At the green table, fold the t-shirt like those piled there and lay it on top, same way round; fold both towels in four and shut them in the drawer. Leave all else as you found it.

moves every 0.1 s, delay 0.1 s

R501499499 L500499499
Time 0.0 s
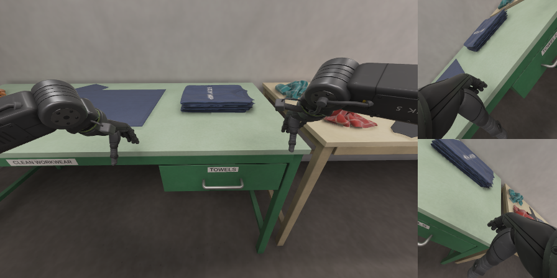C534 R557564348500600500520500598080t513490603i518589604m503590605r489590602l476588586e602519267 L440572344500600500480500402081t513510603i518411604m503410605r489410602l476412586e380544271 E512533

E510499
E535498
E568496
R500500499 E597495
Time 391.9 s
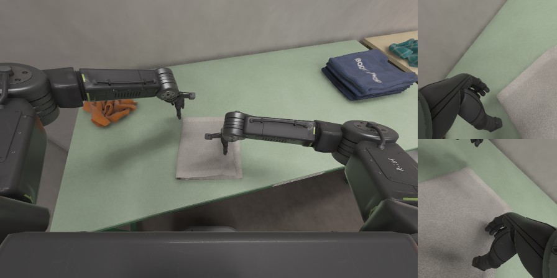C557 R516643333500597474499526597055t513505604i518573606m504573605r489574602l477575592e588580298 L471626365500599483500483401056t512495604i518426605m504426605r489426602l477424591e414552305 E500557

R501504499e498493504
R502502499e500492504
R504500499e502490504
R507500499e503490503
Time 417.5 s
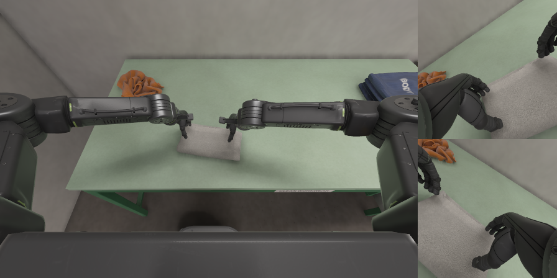C557 R520632340479597485506516598058t513504604i518575606m504574605r490574602l477576591e597564299 L479632344520596482494483402058t513496604i518426606m503426605r490425602l477427592e403562297 E500557

R499506463505505505500r500501500 L498507470505504494500
R499507469506505504500 L499507475505503494500e486508485
R499508474506505504500 L499508479505503495500
R499508481506505504500 L499508484505503495500
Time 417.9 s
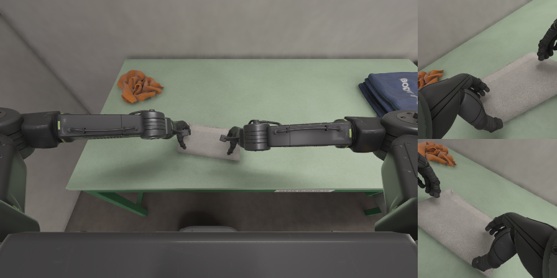C557 R520634329474596492511511599058t513504605i518575606m504574605r490575602l477576592e601569294 L478634334525596486489489401058t513496604i518426606m503426605r490425602l477427592e397566291 E500557

R500509486505505504500 L499509488504504495500
R501511492e501508496 L499511493
R500513495 L500513495502502498500
R500515497 L500515498
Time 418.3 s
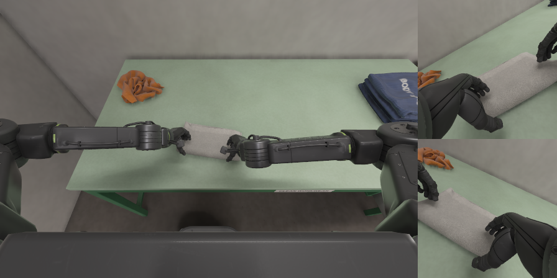C557 R519637324469595499515506599058t513504605i518575606m504574605r490575602l477576592e602574291 L478637330529595489485494401058t513496604i518426606m503426605r490425602l477427592e395568288 E500557

R500516498 L500516499
R500515499 L500515499
R500513499 L500513498
R500508496501499500500 L500508496501499500500
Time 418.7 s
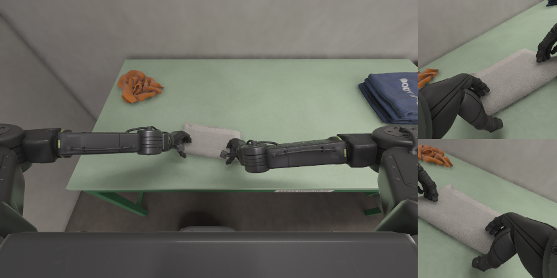C557 R519642324469595500516506599058t513504605i518575606m504574605r490575602l477576592e601576291 L478642330530595490484495401058t513496604i518426606m503426605r490425602l477427592e395571287 E500557

R501505493502498500500 L500504492501498500500
R500502487502497500500 L500502485501497500500
R500501482502497500500 L500501478501496500500
R500500476501497500500m499500501 L500501470501496500500
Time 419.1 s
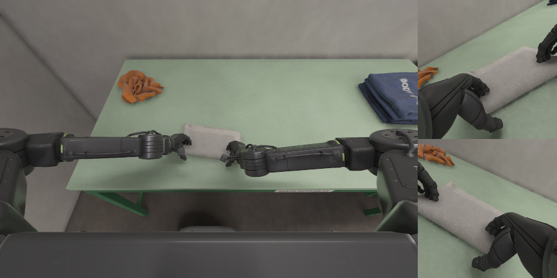C557 R519644322469595500514504599058t513504605i518575606m504575605r490575602l477576592e601577290 L478644329530595492486496401058t513496604i518426606m503425605r490425602l477427592e395573286 E500557

R500500471501497500500e505504493 L499501465501497500500e493508487
R500500468501497500500e505505493 L499501461501497500500e492508486
R500501466501496500500e505506492 L499501459501497499500e493509486
R500501465502496500500e504508491 L499501458501496499500
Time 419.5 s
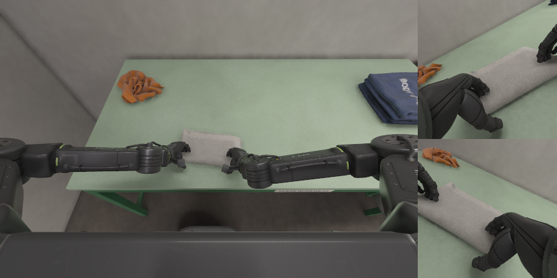C557 R519645314469595501511502599058t513504605i518575606m503575606r490576602l477576592e603579288 L478644319530595494489498401058t513496604i518425606m503425605r490425602l477427592e393576282 E500557

R500500465m500499500e504508491 L499501458501496500500
R500500467501497500500 L500500461501496500500m501501500r499501500
R501501470502497500500 L500501464502497500500
R501502473505497500500 L500502467505497500500
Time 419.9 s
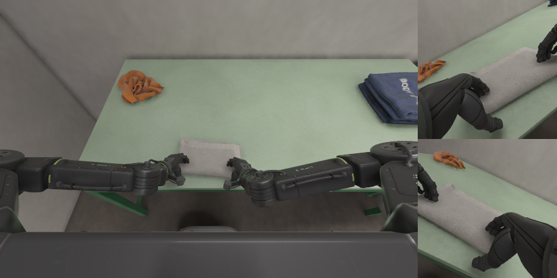C557 R520645304469595502507501600058t513504605i518575606m503575606r490576602l477576592e604582285 L478644307531595497493499400058t513496604i518425606m503425605r490425602l477427592e391580277 E500557

R500503475509497500500 L500503470509497499500
R500504476512497499500e501523478 L500504472512498499500m500501500
R499504478514497499500m500498499e503528471 L500505474514498499500
R500505479515498499500e504529464 L500505475515498499500m499501500
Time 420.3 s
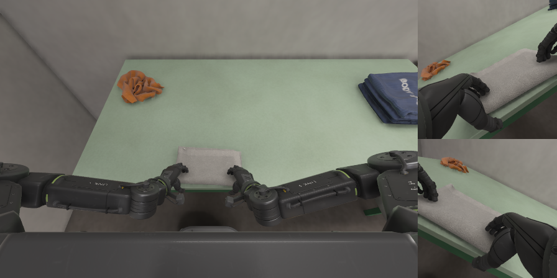C557 R520645296469595508504493600058t513504605i518575606m503575606r490576602l477576592e605586281 L478645298531595506496507400058t513496604i518425606m504425605r489425602l477427592e390585272 E500557

R500505481515498500500e504527463 L501506477515498499500e503524474
R501506482515498500500e503523464 L501505479515498499500e502524470
R501506484515498500500e502520466 L500506480515498500500e502524467
R501506485516499500500e501518469 L500505481515498500500r500501500e503521467
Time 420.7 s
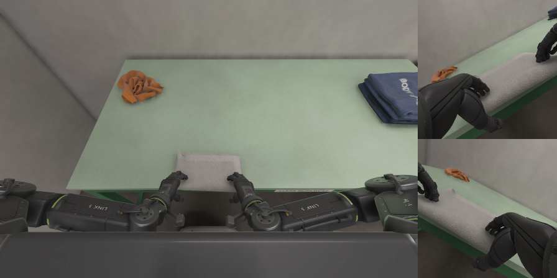C557 R520647291469593522501477597058t513504605i518575606m503574605r490575602l477576592e606595270 L478647292531592522498523403058t513496604i518425606m503425605r489425602l477427592e391592265 E500557

R500505486516499500500e499516472 L500506483515498500500e503519467
R500505488515499500500m499499501e499514473 L500506486515498500500e504517469
R500506491516499500500e498513473 L500506488516499500500e505516470
R500507494519499500500e497514470 L500507491519499500500e506516469
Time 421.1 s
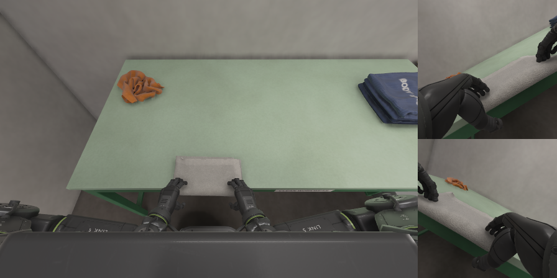C557 R520648287469588537500461592058t513504605i518575605m503575605r490575602l477576592e606600261 L478648288531588537500539408058t513496604i518425606m503425605r489425602l477427592e392598255 E500557

R500508496522499500500m500499500e494516468 L500508495522499499500r501501500e508517467
R500509498525500500500e492517467 L500509498525500500500e511517467
R500509500525500500500e490516469 L500510500525500500500e513517470
R500507500519500500500e491512478 L500508500519500500500e511512478
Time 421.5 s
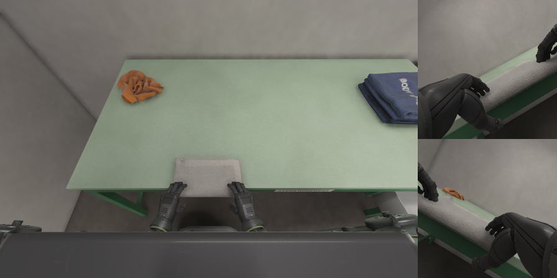C557 R520650287469577555499442581058t513504605i518575605m503575605r490575602l477576592e605604252 L478650287530577555501558419058t513496604i518425606m503425605r490425602l477427592e394603246 E500557

hold
Lm501501500
R500501500
Lr499501500
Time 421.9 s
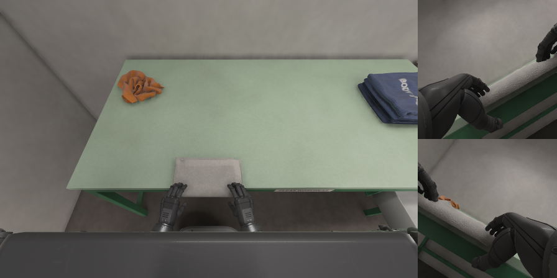C557 R520652288469567567499429571058t513504605i518575605m503575605r490575602l477576592e602607247 L478652287530567567501571429058t513496604i518425606m503425605r490425602l477427592e397606240 E500557

hold
Rm501499500
Lm499500500
R500501501
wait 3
R500499502t500502500i500498500m499497500r500498500l500497500 L500499501t500496500i500501499m500503500r500504500l500501500
R500497503t500505500i500496500m499495500r500496500l500495500e501500495 L500497502t500494500i500503499m500505500r500505500l500503500e499499496
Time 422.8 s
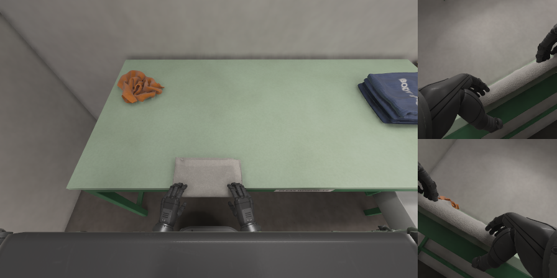C557 R520652288469567567499429571058t513504605i518575605m504574605r490575602l477576592e602608247 L478652287530567568501571429058t513496604i518425606m503425605r489425602l477426592e397606240 E500557

R500496504i500496500r500496500l500496500e502499493 L500495503i500504500m500505500r500505500l500502499e498499493
R500495503t500504500i500496500m500495500r500496500l499500499e502499491 L500495503t500495500i500506500m500505500r500505500e498499492
R500495503t500504500i500495500m500495500r500495500l499502498e502499492 L500495503t500495500i500506500m500505500r500505500e498499492
R500495503t500504500i500495500m500495500r500495500e502499492 L500495503i500505500m500505500r500505500l499502499e499499492
